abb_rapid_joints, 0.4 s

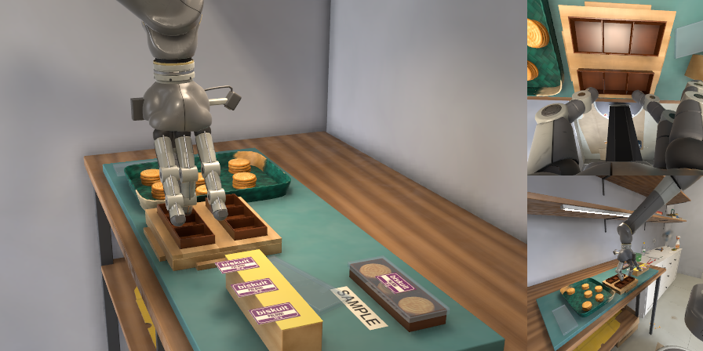R joints -23 12 -18 117 -12 60 80, 502 51 102, 0 -1 -100, -6 -100 1, 59, tips 0 -42 176, 30 119 162, 0 40 178, -30 120 161. Torso joints 682. Base. Camera 225 -897 467, 38 86 -33, 91 -40 0
MoveAbsJ [-22.9,11.7,-17.7,117.4,-12.3,60.5,80.3], vmax, fine, tool0;
g_MoveTo 59.1;
Set_thumb [0.0,-42.0,176.0];
Set_index [30.3,119.3,161.7];
Set_middle [0.0,40.4,178.3];
Set_ring [-30.3,119.6,161.4];
Set_torso [681.6];
Set_base [0.0,0.0,0.0];

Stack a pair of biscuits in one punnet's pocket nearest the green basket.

MoveAbsJ [-22.8,15.5,-12.9,110.5,-13.3,63.7,62.8], vmax, fine, tool0;
g_MoveTo 47.5;
Set_thumb [0.0,-37.6,175.2];
Set_index [30.3,123.7,158.4];
Set_middle [0.0,34.3,178.0];
Set_ring [-30.3,123.3,158.4];
